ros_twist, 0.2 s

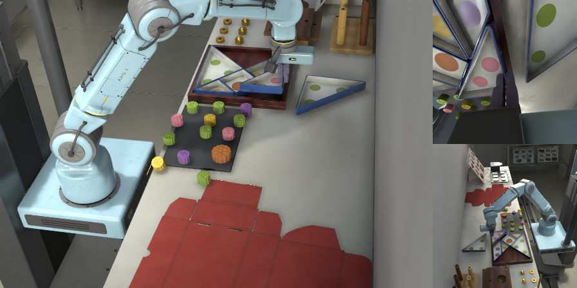R 558 229 73, 0 0 -100, 100 -1 0, 2. Camera 694 -1077 942, -19 75 -64, 98 20 -6

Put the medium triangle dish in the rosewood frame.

twist: {linear: {x: 0.000, y: 0.000, z: -0.009}, angular: {x: 0.00, y: 0.00, z: 0.00}}
gripper: {position: 0.000}
